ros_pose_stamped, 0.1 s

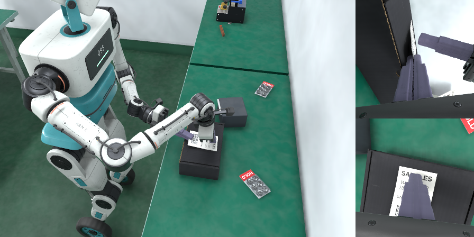R 574 -46 103, 17 29 -94, 11 -95 -28, 0. L 484 -46 92, 95 -26 -15, 16 1 99, 0. Base. Camera 628 -815 1004, -17 67 -72, 97 24 0
right_pose: {position: {x: 0.5743, y: -0.0464, z: 0.1033}, orientation: {x: -0.984, y: -0.045, z: -0.092, w: 0.144}}
right_gripper: {position: 0.0000}
left_pose: {position: {x: 0.4841, y: -0.0459, z: 0.0919}, orientation: {x: 0.590, y: 0.477, z: 0.381, w: 0.528}}
left_gripper: {position: 0.0001}
base: {forward: 0.0000, left: 0.0000, turn_left: 0.000}

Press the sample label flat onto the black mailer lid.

right_pose: {position: {x: 0.5745, y: -0.0473, z: 0.0903}, orientation: {x: -0.984, y: -0.044, z: -0.093, w: 0.144}}
left_pose: {position: {x: 0.4841, y: -0.0459, z: 0.0924}, orientation: {x: 0.590, y: 0.477, z: 0.380, w: 0.528}}
